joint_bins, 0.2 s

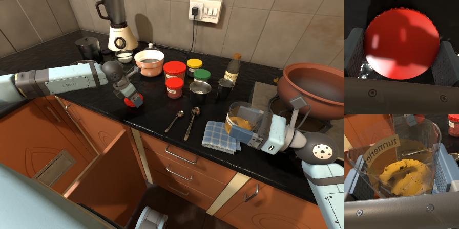R joints 21 21 -32 121 -92 51 -42, 465 -15 179, 9 100 -4, 100 -9 0, 72. L joints 44 71 -56 111 -112 68 18, 546 438 33, 29 -11 -95, -34 -94 0, 86. Torso joints 284. Camera 139 35 495, 62 30 -73, 44 -90 0

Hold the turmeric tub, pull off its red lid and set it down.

128 128 128 128 128 128 128 170 125 126 126 126 125 124 128 207 128
